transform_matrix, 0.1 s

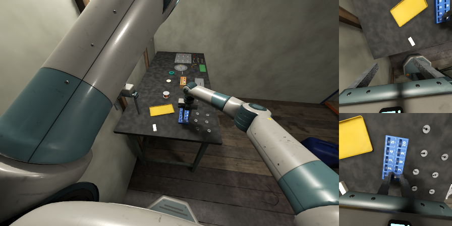R 703 30 47, 0 0 -100, 8 -100 0, 30. L 527 360 230, 0 0 -100, 0 -100 0, 128. Camera 135 19 698, 66 16 -73, 23 -97 0
right matrix: 0.997 0.080 -0.005 0.703 0.080 -0.997 -0.001 0.030 -0.005 0.001 -1.000 0.047; gripper: 0.030
left matrix: 1.000 0.000 -0.002 0.527 0.000 -1.000 0.000 0.360 -0.002 0.000 -1.000 0.230; gripper: 0.128

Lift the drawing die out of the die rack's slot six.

right matrix: 0.997 0.080 0.003 0.704 0.080 -0.997 0.001 0.030 0.003 -0.001 -1.000 0.036
left matrix: 1.000 0.000 -0.001 0.527 0.000 -1.000 0.000 0.360 -0.001 0.000 -1.000 0.230
